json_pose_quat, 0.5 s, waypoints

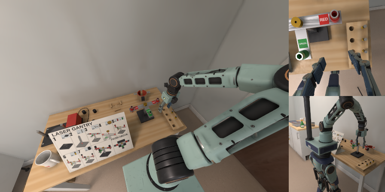R 344 -203 208, 12 3 -99, 13 -99 -1, 68. Base. Camera -5 105 784, 65 -27 -71, -38 -93 0
{"arm": {"position": [0.344, -0.203, 0.208], "rotation": [0.009, -0.996, -0.067, -0.062], "gripper": 0.068}, "base": [0.000, 0.000, 0.000]}

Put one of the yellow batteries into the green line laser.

{"arm": {"position": [0.321, -0.335, 0.109], "rotation": [0.003, -0.998, 0.000, -0.065]}}
